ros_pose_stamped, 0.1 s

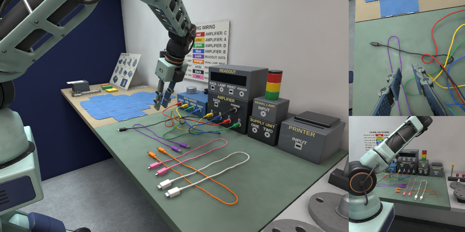R 528 116 127, -6 42 -91, 99 15 0, 28. Base. Camera 131 -537 355, 54 77 -35, 81 -58 -3
pose: {position: {x: 0.5281, y: 0.1165, z: 0.1275}, orientation: {x: -0.638, y: -0.739, z: -0.142, w: 0.163}}
gripper: {position: 0.0281}
base: {forward: 0.0000, left: 0.0000, turn_left: 0.000}

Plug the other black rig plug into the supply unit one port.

pose: {position: {x: 0.4911, y: 0.1555, z: 0.1225}, orientation: {x: -0.488, y: -0.844, z: -0.109, w: 0.193}}
base: {forward: 0.0003, left: 0.0000, turn_left: 0.000}
